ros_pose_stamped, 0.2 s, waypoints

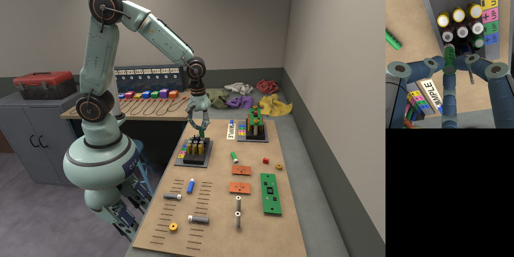R 402 70 1000, 1 -1 -100, -70 72 -1, 13, tips 0 -15 145, 13 7 146, -13 7 146. Base. Camera 570 -714 1455, -22 84 -50, 97 20 -9
pose: {position: {x: 0.4021, y: 0.0703, z: 1.0002}, orientation: {x: -0.375, y: 0.927, z: -0.005, w: 0.005}}
gripper: {position: 0.0134}
thumb: {thumb_x: 0.0000, thumb_y: -0.0152, thumb_z: 0.1453}
index: {index_x: 0.0126, index_y: 0.0074, index_z: 0.1456}
middle: {middle_x: -0.0125, middle_y: 0.0067, middle_z: 0.1456}
base: {forward: 0.0000, left: 0.0000, turn_left: 0.000}

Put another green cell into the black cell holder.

pose: {position: {x: 0.4003, y: 0.0746, z: 0.9875}, orientation: {x: -0.378, y: 0.926, z: 0.000, w: 0.004}}
gripper: {position: 0.0000}
thumb: {thumb_x: 0.0000, thumb_y: -0.0079, thumb_z: 0.1417}
index: {index_x: 0.0025, index_y: 0.0014, index_z: 0.1403}
middle: {middle_x: -0.0031, middle_y: 0.0015, middle_z: 0.1400}
